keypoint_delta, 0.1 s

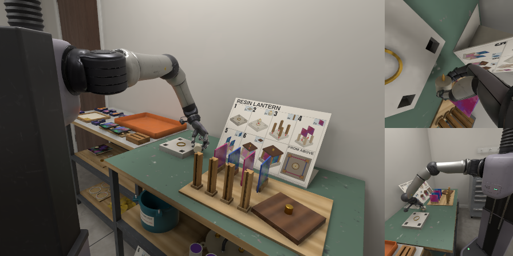R 39 382 913, -22 72 -66, 94 34 6, 32, tips 13 21 106, 18 67 107, 3 64 107, -9 34 56. Base. Camera 438, 1 31 95, 100 -4 0

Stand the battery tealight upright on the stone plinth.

R500498500514505500486495498t501513497i500494500m500495500r500499499 B500500500
